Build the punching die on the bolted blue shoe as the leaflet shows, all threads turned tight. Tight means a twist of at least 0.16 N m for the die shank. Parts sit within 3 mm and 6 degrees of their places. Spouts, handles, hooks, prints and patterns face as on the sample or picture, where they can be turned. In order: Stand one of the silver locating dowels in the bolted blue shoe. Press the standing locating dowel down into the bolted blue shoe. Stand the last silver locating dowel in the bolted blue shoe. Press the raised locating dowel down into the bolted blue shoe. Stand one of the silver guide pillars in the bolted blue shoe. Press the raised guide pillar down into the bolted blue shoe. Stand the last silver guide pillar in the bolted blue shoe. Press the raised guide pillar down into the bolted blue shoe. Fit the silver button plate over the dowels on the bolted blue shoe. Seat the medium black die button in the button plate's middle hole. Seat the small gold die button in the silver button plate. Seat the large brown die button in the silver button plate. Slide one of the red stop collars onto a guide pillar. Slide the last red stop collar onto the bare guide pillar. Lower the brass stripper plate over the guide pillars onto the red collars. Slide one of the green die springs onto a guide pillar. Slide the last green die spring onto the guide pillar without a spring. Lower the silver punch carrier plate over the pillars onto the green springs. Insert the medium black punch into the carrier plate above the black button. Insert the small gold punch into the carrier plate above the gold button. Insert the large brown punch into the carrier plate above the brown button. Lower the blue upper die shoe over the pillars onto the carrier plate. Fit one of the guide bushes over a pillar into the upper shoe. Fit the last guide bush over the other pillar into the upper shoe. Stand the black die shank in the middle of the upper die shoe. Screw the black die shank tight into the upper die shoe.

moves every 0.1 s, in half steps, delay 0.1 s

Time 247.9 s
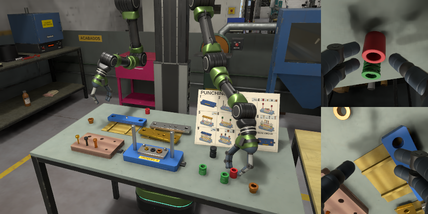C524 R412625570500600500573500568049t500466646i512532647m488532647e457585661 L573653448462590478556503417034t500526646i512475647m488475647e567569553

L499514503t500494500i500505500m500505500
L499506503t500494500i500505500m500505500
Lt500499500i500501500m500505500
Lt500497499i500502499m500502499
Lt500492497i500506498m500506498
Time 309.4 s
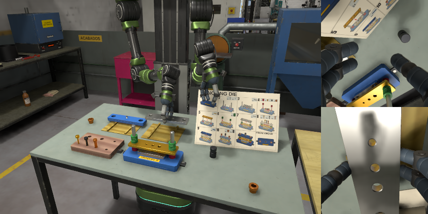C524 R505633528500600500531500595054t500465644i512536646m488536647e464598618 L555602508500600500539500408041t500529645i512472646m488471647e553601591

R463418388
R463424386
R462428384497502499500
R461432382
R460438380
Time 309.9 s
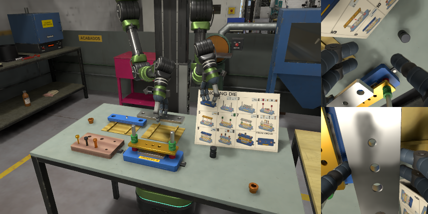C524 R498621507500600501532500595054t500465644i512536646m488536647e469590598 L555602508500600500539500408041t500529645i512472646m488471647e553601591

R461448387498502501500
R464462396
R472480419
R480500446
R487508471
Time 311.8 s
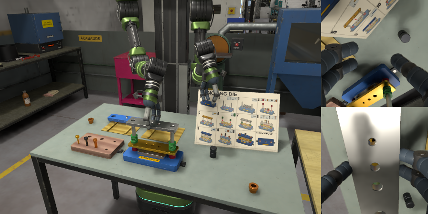C524 R490616479500600500534500594054t500465644i512536646m488536647e470575578 L555602508500600500539500408041t500529645i512472646m488471647e553601591

R498512501
R499514503
hold
hold
R499494504
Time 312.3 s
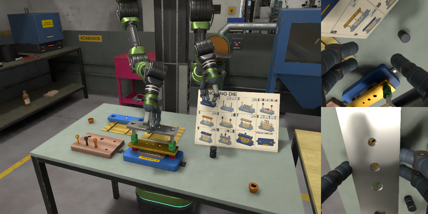C524 R489620479500600502534498594054t500465644i512536646m488536647e470574577 L555602508500600500539500408041t500529645i512472646m488471647e553601591

hold
hold
hold
R498504505
R498520505
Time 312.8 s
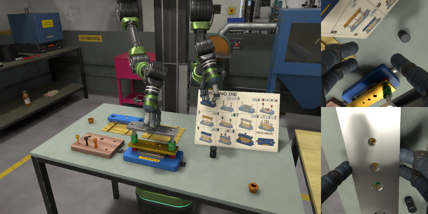C524 R490620479500600502534498594054t500465644i512536646m488536647e469574577 L555602508500600500539500408041t500529645i512472646m488471647e553601591

R498536507
R498542505
R498538505
R498528505
R499512504
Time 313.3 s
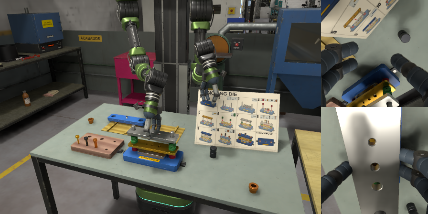C524 R489629479500600502534498594054t500465644i512536646m488536647e469575578 L555602508500600500539500408041t500529645i512472646m488471647e553601591

R499500504
hold
hold
hold
R499498504t500526493i500479496m500479496
Rt500509498i500493499m500493499
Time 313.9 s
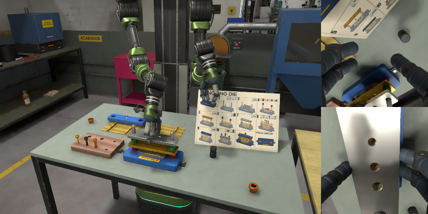C524 R489632479500600502534498594054t500465644i512536646m488536647e469576578 L555602508500600500539500408041t500529645i512472646m488471647e553601591

Rt500499500i500501500m500501500
Rt500498500i500502500m500502500
Rt500497500i500503500m500503500
Rt500497500i500504500m500504500
Rt500488501i500511500m500511500
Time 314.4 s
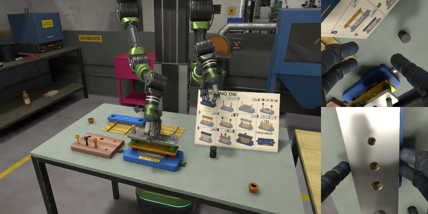C524 R490631479500600502534498594060t500461644i512539647m488539647e469575578 L555602509500600500539500408041t500529645i512472646m488471647e553601591

Rt500488501i500511500m500511500
hold
L499498503
hold
hold
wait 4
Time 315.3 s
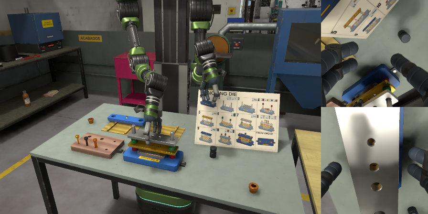C524 R490632479500600502534498594084t500449645i512550647m488550647e469575578 L555602509500600500539500408041t500529645i512472646m488471647e553601591

R498498501
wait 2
R497498503
hold
R498494505t500504500i500496500m500497500
R499476504t500512500i500488500m500489500
R495452504t500512500
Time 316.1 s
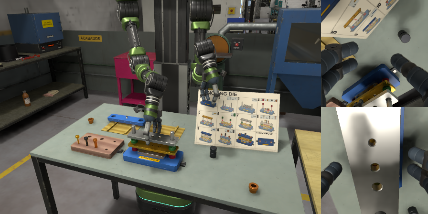C524 R489631479500600502534498594080t500451645i512548647m488549647e469575578 L555602509500600500539500408041t500529645i512472646m488471647e553601591

R483424506500502500500t500512500i500488500m500489500
R461410510502504499500t500512500i500488500m500488500
R430412517502508499500t500511500i500489500m500488500
R403424525502510499500t500504499i500497499m500497499
R381444531502510499500t500515496i500488497m500489497
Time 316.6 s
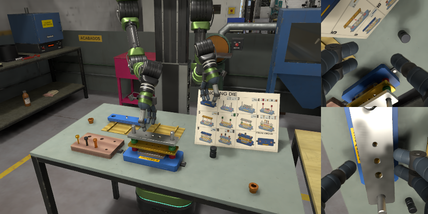C524 R482616481501600502537498593044t500470646i512530647m488531647e467576578 L555602509500600500539500408041t500529645i512472646m488471647e553601591

R369462533504510499500t500503499i500497499m500497499
R365478532504510499500t500512497i500491498m500490498
R363490533504510499500t500495502i500502501m500501501
R365500532504510499500
R364508535504510499500i500504502
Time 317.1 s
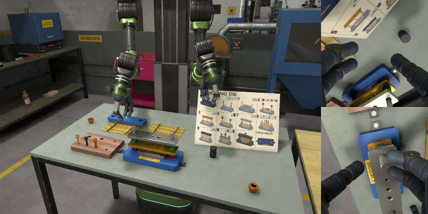C524 R456610487502600504543495590030t500477644i512524645m488524645e456581582 L555602509500600500539500408041t500529645i512472646m488471647e553601591

R366516534502512499500
R366526534502512499500
R369534533502512499500
R371546532504510499500
R379558529502510499500
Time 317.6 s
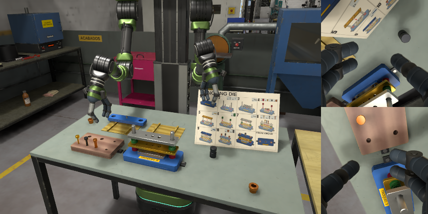C524 R428615493503600506551493586038t500472645i512527647m488527646e445585586 L555602509500600500539500408041t500529645i512472646m488471647e553601591

R389568528502510499500
R409576525502510499500
R432576518502508499500
R458568513
R477554508500504500500
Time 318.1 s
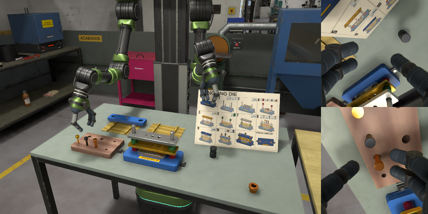C524 R409630498505600508556491582038t500472645i512527647m488527646e437587591 L555602509500600500539500408041t500529645i512472646m488471647e553601591

R491534505
R497516503
hold
hold
hold
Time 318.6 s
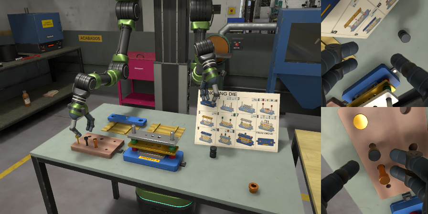C524 R407635498505600507557491582038t500472645i512527647m488527646e436588592 L555602509500600500539500408041t500529645i512472646m488471647e553601591

hold
hold
hold
R503498501
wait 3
R499508503t500504500i500495500m500497500
R499518503500498500500t500505500m500496500
R499528503t500505500i500495500
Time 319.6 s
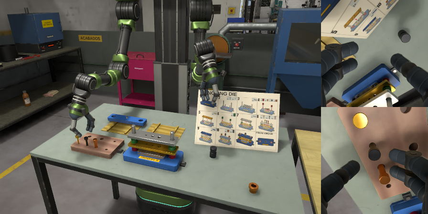C524 R407636498505600507557491582034t500474645i512525647m488525646e436588592 L555602509500600500539500408041t500529645i512472646m488471647e553601591

R499532503t500505500i500495500m500496500
R499530503t500505500i500495500m500496500
R499526503t500505500i500495500m500496500
R501520502t500505500i500495500m500496500
R501512502t500505500i500495500m500496500
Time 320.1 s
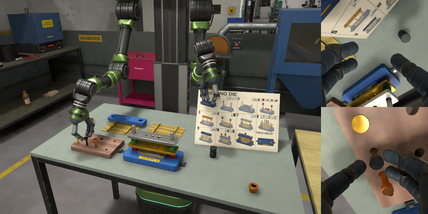C524 R407642498505600508556491582020t500482645i512518647m488520646e436588592 L555602509500600500539500408041t500529645i512472646m488471647e553601591

R501506502t500505500i500495500m500496500
Rt500505500i500494500m500496500
Rt500500501i500497500m500496501
Rt500502499i500498499m500499500
Rt500507497i500495498m500497499
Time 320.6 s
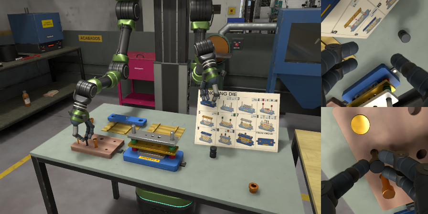C524 R407643498505600507556491582012t500485646i512513647m488515647e436588592 L555602509500600500539500408041t500529645i512472646m488471647e553601591

Rt500512495i500492497m500494497
Rt500512495i500491496m500492497
R501494502i500489496m500491497
R501474502
R503448501
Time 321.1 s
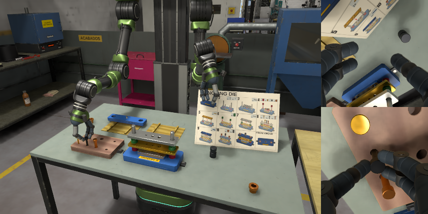C524 R407643498505600508556491582009t500488645i512513647m488515646e436588592 L555602509500600500539500408041t500529645i512472646m488471647e553601591

R506418493
R516398486
R535388468
R555390452
R576402440
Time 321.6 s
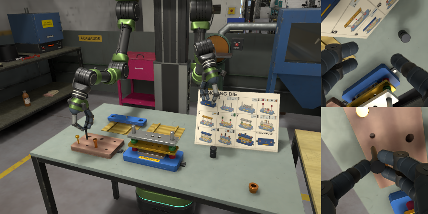C524 R410626495505600507556491582009t500488645i512512647m488515646e436586589 L555602509500600500539500408041t500529645i512472646m488471647e553601591

R592416437
R607430437
R615440441
R623450446
R628458455
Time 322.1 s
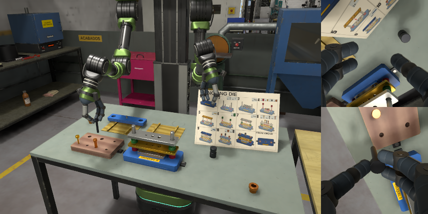C524 R430611481505600508556491582009t500488645i512512647m488515646e443577576 L555602509500600500539500408041t500529645i512472646m488471647e553601591

R634466464
R637474473
R639482483
R640486492
R640492504
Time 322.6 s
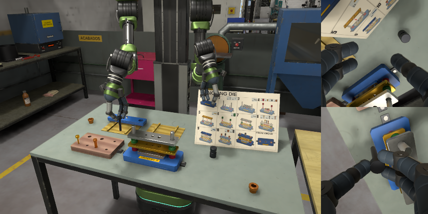C524 R458605474505600508556491582009t500488645i512512647m488515646e455569569 L555602509500600500539500408041t500529645i512472646m488471647e553601591

R637498514
R623506521
R604510524
R578516522
R552518519
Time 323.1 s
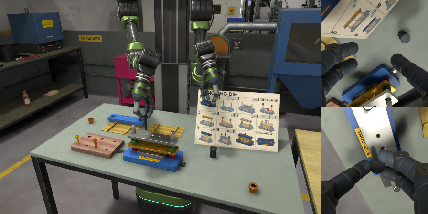C524 R484606477505600507556491582009t500488645i512512647m488515646e468566569 L555602509500600500539500408041t500529645i512472646m488471647e553601591

R528516513
R512508509
hold
hold
hold
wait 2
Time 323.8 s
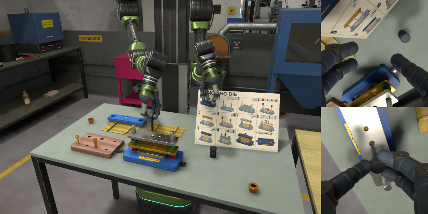C524 R489608479505600507556491582009t500488645i512512647m488515646e471567570 L555602509500600500539500408041t500529645i512472646m488471647e553601591

R497496503
Rt500510496m500491496
hold
R498498505
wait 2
Rt500507498i500493497m500494498
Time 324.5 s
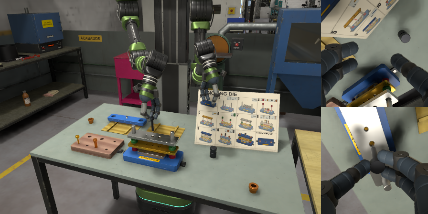C524 R489608479505600507556491582009t500488645i512512647m488515646e471567571 L555602509500600500539500408041t500529645i512472646m488471647e553601591

R499504503
R497518503501500502500
R496528501
R497530503
R499528503501502502500
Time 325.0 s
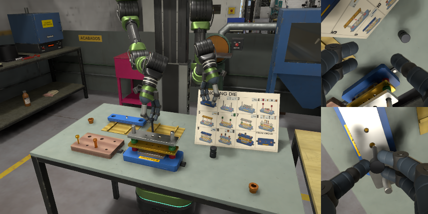C524 R489611479504600508556491582009t500487646i512512647m488515646e471567571 L555602509500600500539500408041t500529645i512472646m488471647e553601591

R499522503
R499520503
R497518503
R498514505t500508497
R498510505t500510496i500493498m500493498
